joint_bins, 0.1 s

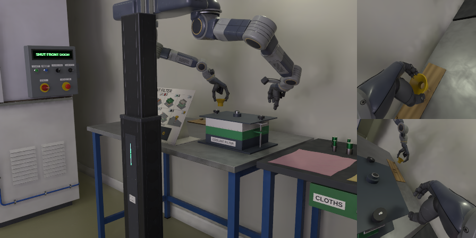R joints 96 79 -122 88 -20 43 72, 408 -338 1071, 28 32 -91, 60 68 42, 45, tips 14 16 124, 24 77 125, 6 76 125, -10 40 66, -22 39 60. L joints 40 76 -107 81 61 -37 28, 576 133 1041, 0 0 -100, -89 46 0, 50, tips 15 -15 124, 24 -80 125, 6 -79 125, -10 -43 56, -22 -42 51. Torso joints 791. Base. Camera -952 -1175 1270, 66 73 -17, 74 -67 -1

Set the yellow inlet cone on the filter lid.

128 128 128 128 128 128 128 121 128 128 128 128 128 128 128 128 128 128 128 128 128 128 128 126 130 129 137 124 123 134 94 128 128 128 128 128 128 128 128 128 128 128 128 128 128 128 129 128 128 128
